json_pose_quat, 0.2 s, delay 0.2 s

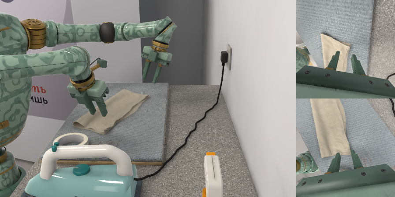R 513 148 108, -9 41 -91, 97 23 0, 33. L 447 498 109, -19 -27 -94, 95 19 -25, 37. Camera 1250 -504 527, -59 72 -37, 78 62 -4
{"right": {"position": [0.513, 0.148, 0.108], "rotation": [0.169, -0.605, -0.766, -0.136], "gripper": 0.033}, "left": {"position": [0.447, 0.498, 0.109], "rotation": [0.008, 0.615, 0.770, -0.168], "gripper": 0.037}}

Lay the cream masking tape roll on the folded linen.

{"right": {"position": [0.496, 0.092, 0.114], "rotation": [0.186, -0.634, -0.733, -0.164], "gripper": 0.036}, "left": {"position": [0.445, 0.521, 0.120], "rotation": [0.023, 0.616, 0.777, -0.123], "gripper": 0.072}}
